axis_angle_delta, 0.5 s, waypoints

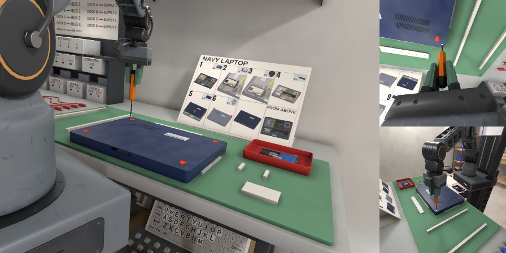R 537 327 161, 0 1 -100, -53 85 1, 18. Base. Camera -9 -317 257, 78 57 -27, 61 -78 12

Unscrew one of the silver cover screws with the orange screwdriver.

position: -0.8 0.4 -0.1; rotation: 0.00 -0.01 1.00 60.9; gripper: 0.8
base: 0.0 0.0 0.0
